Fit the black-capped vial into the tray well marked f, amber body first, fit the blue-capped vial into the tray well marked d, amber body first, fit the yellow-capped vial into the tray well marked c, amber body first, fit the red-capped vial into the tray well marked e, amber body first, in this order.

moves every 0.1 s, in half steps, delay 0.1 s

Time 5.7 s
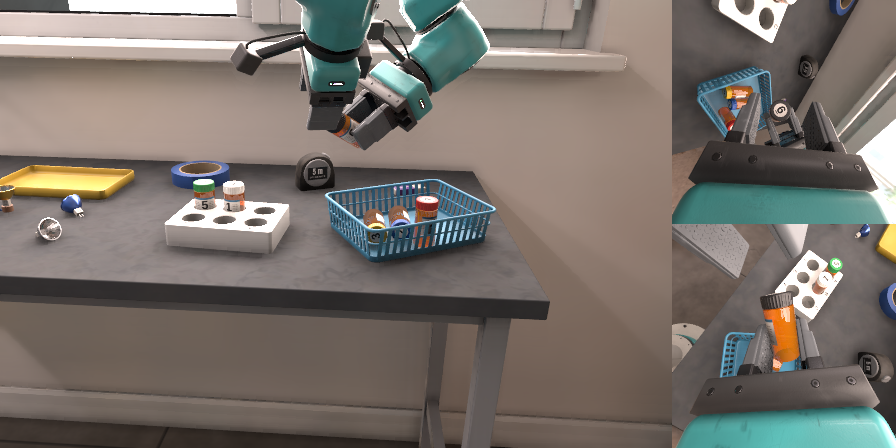C523 R504544439426561471446474580031 L495533427484577562482436575054

L510522521
L513530528501498498500
L514528529
L510526524
L506516516502500501467
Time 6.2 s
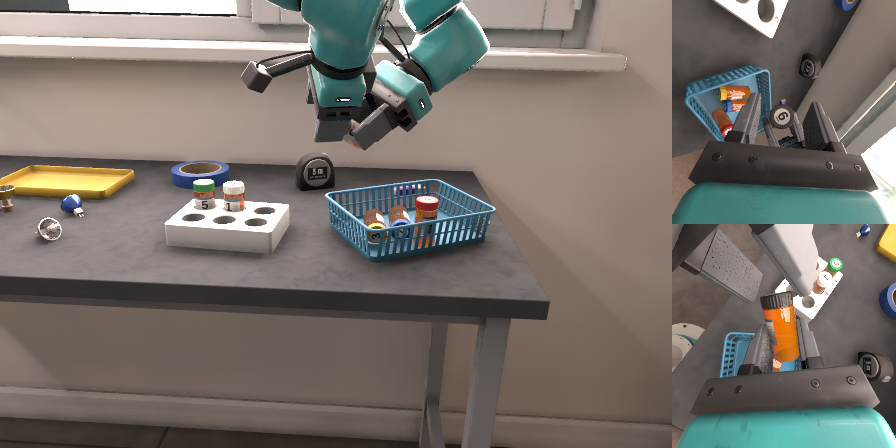C523 R504544439426561471446474580031 L497539433485577562480436574054

hold
hold
hold
L500500500
hold
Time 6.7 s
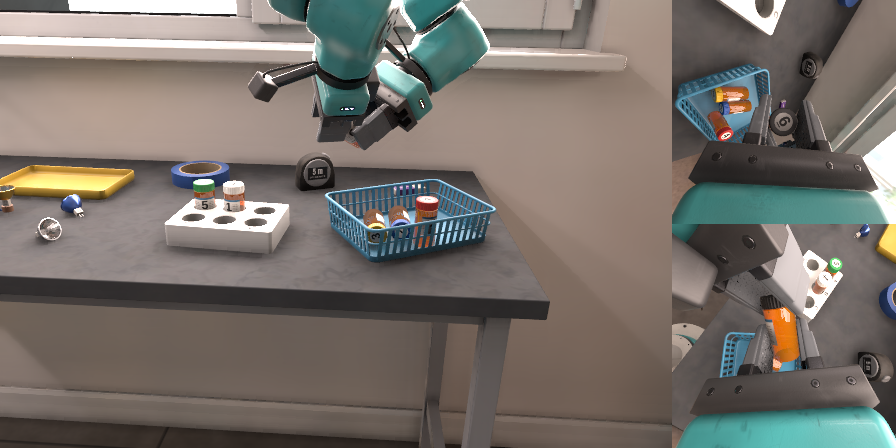C523 R504544439426561471446474580031 L498541435484576563481435574031

R500500500500500500513
hold
hold
hold
R502500501 L498498499
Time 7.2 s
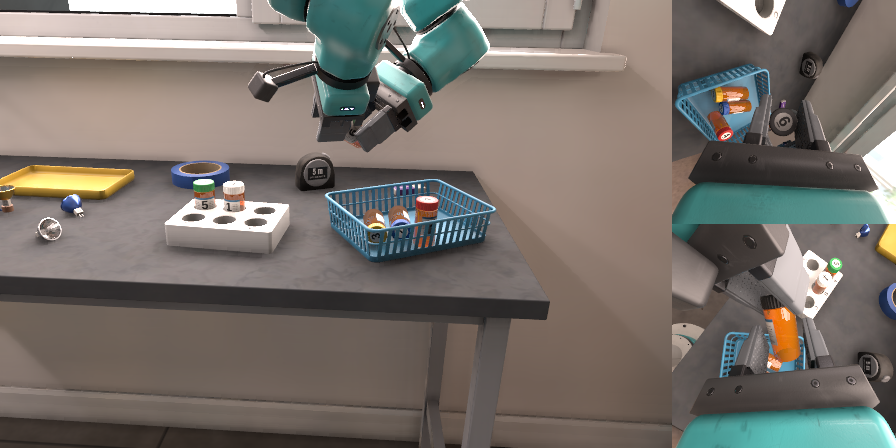C523 R504544439426561471446474580044 L498541435484576563481435574031

R512500508 L491494492
R526500515501498498500 L481488485499502502500
R539506524511486488500 L470486480493510514500
R547516527523474477500 L459488479488520528500
R545530526534464468500 L451498486484528542500
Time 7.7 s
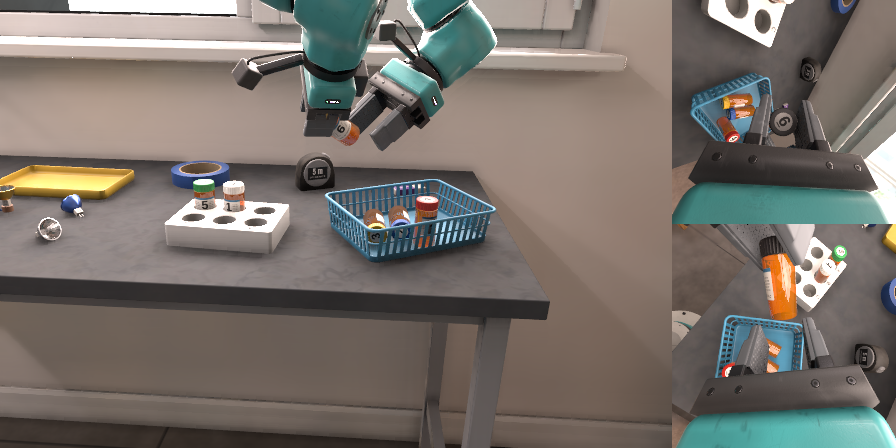C523 R512546444435569469437472572044 L492538431481577561494437578031

R540542522539456461512 L446510497480534551500
R534550521541452458500 L446520505479536556500
R531552519541454458500 L448524509479536556500
R528556516541454460500 L451530512478536558500
R523556516540456462500 L454534515479536556500
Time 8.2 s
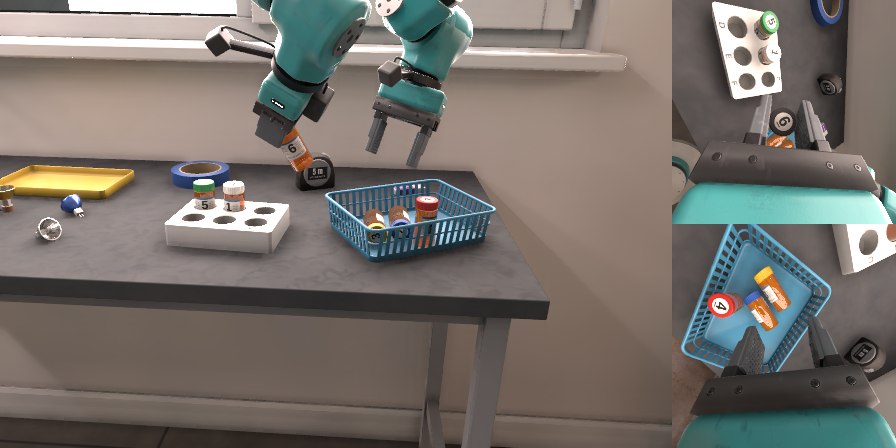C523 R521557449473594479408481534056 L479543431464575556543460581031

R517550511531464468500 L461538515481534553500
R510542507525472474500 L467542514481532550500
R505528503516482484500 L479540510486522539500
R502518501510490492500 L491540506490514525500
R502510501505496496500 L501532503497508512500
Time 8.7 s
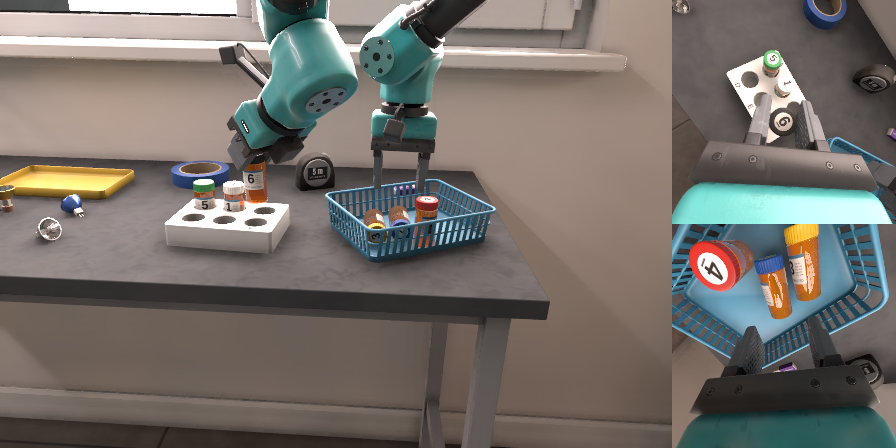C523 R525568451499600499400499505056 L470554434450565557574498567031

L500522500
L500510500
hold
hold
L500502500
L501504498
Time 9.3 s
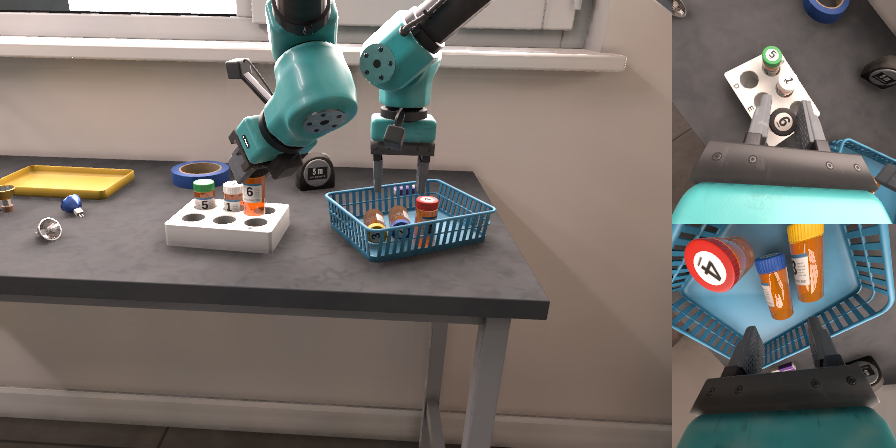C523 R525569451499600499400499504056 L470557434449564557575500566031

L501508498
L502508501498500499500
L500508500
L500508500
L500510500
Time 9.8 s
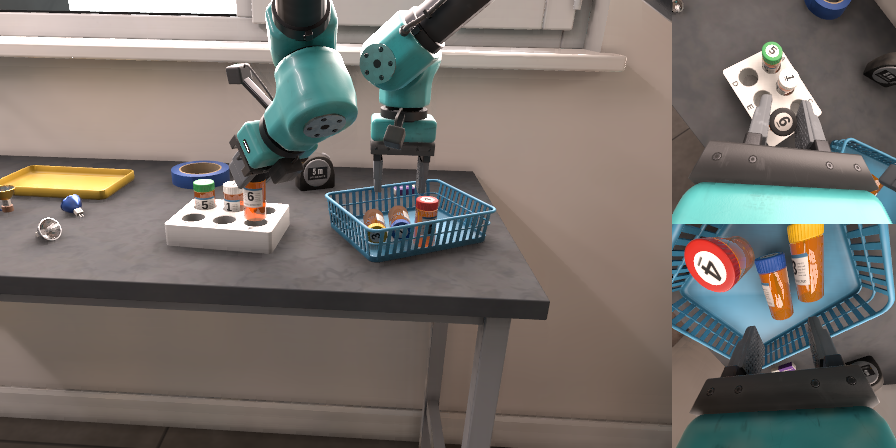C523 R525569451499600499400499504056 L470559434450565557575500566031

L500510500
L500510500
L500510500
L500512500
L500512500
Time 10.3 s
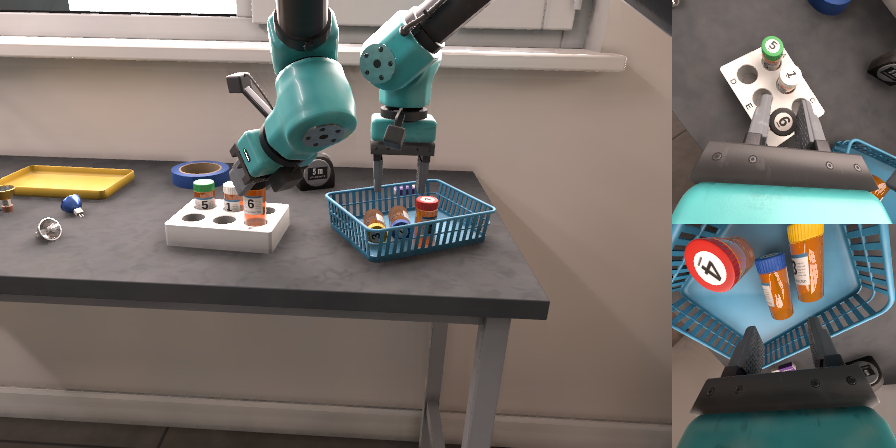C523 R525569451499600499400499504056 L470562434450565557575500566031

L502512501
L500510500
L500512500
L500512500
L500510500
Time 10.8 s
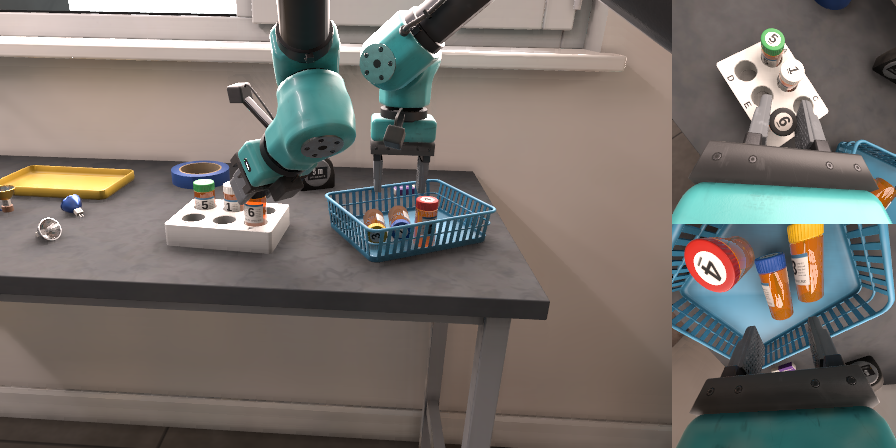C523 R525569451499600499400499504056 L470565434450565557575500566031

L500510500
L500512500
L500512500
L500510500
L501506498
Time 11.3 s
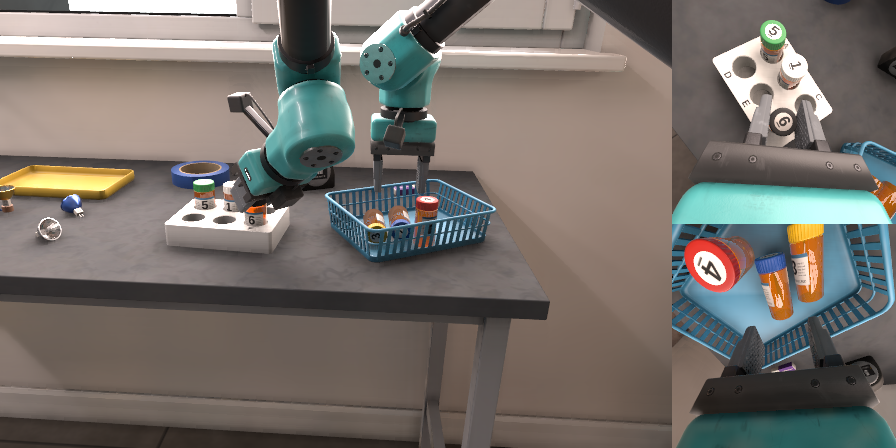C523 R525569451499600499400499504056 L470568434450565557575500566031

L501504498
hold
hold
R502514501
R502530501501498498500
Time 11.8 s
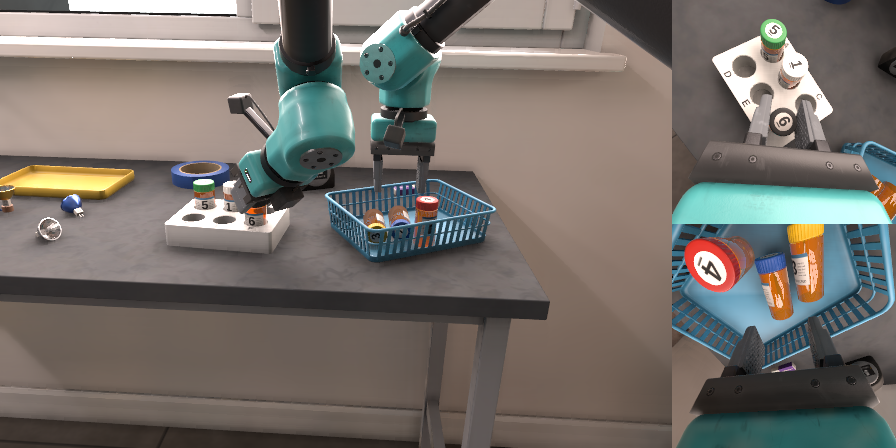C523 R525570451499600499400499504056 L470568434449565557575500567031

R502540501
R501542498
R502540501502500501500
R500532500
R500522500
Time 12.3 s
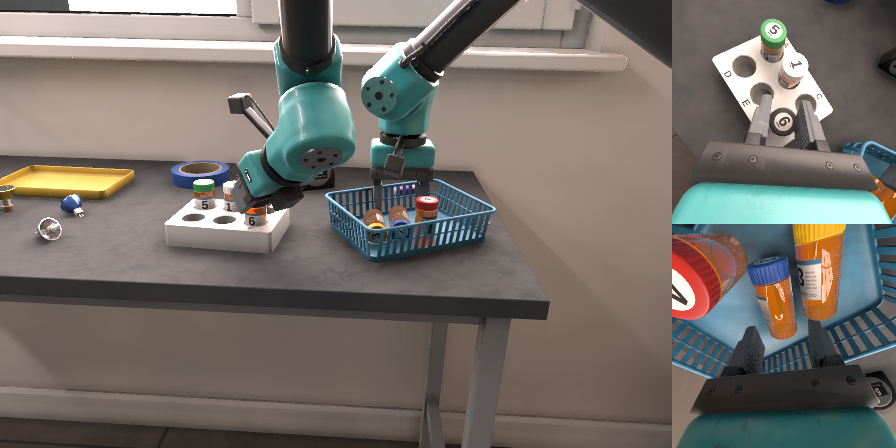C523 R525580452500600500400500503056 L470568434450565557575500567031

R500514500500500500465 L500504500498500499517
hold
L500502500500500500500
hold
hold
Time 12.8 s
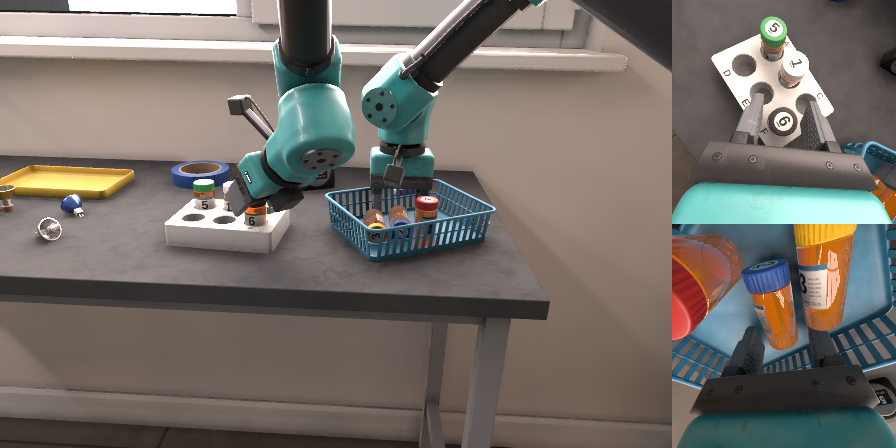C523 R525582452500600500400500503056 L470569434450565557575500567048

hold
hold
hold
hold
hold
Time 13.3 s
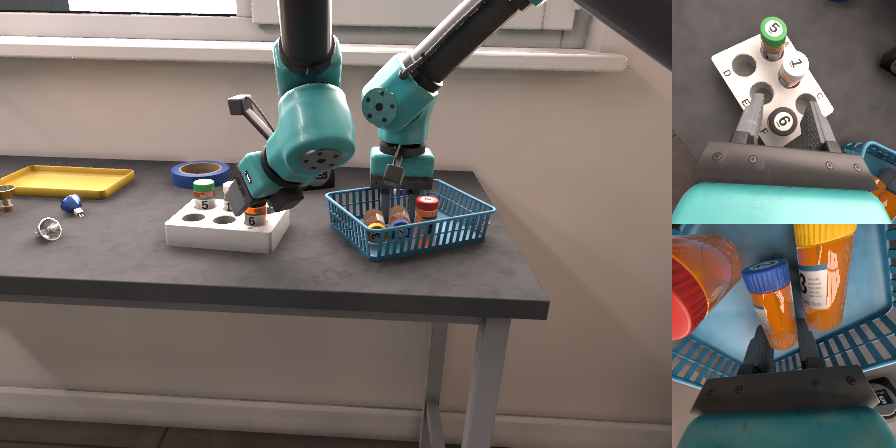C523 R525582452500600500400500503030 L470569434450565557575500567048

L500498500
R500488500 L504488498
R500472500499500502500 L508476491
R497452498492506504500 L515458486501498496500
R493440493484516509500 L520444482502494489500
R480442484472530517500 L528430480505486475500
